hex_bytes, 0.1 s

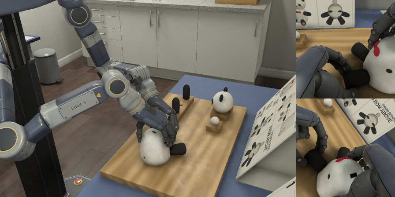R -4 556 741, -6 100 5, 100 6 2, 77, tips 14 4 124, 21 97 125, 4 97 125, -12 91 122, -28 92 108. L 24 602 824, -15 80 -59, -97 1 25, 34, tips 16 -21 125, 24 -70 125, 7 -70 126, -10 -42 56, -22 -42 51. Base. Camera 654, -2 48 87, 100 4 0

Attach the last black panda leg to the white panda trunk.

8067FF7FE8008008005A78008008008008008008008008008008008008008008007EA7FE7558077A28499387FF8198018017E98017FF7E9800800800800800800800800800800
